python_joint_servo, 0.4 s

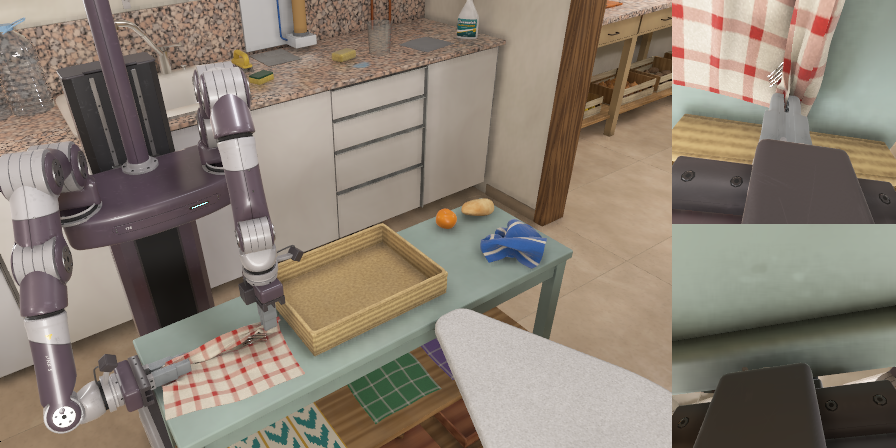R joints 20 69 62 20 -109 -96 -153, 446 -108 17, 1 100 -5, -100 1 -1, 10. L joints -15 38 27 87 0 29 -76, 460 80 40, -1 0 -100, -100 2 1, 3. Torso joints 752. Base. Camera 1292 -233 844, -72 43 -55, 54 84 -5
right.servo_j([0.355, 1.208, 1.080, 0.352, -1.898, -1.683, -2.675])
right.gripper.move(0.010)
left.servo_j([-0.266, 0.659, 0.476, 1.511, -0.001, 0.503, -1.320])
left.gripper.move(0.003)
torso.move(0.752)
base.move(0.000, 0.000, 0.000)

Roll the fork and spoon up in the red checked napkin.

right.servo_j([0.356, 1.211, 1.076, 0.351, -1.897, -1.685, -2.673])
right.gripper.move(0.005)
left.servo_j([-0.264, 0.665, 0.472, 1.504, -0.002, 0.509, -1.321])
left.gripper.move(0.006)
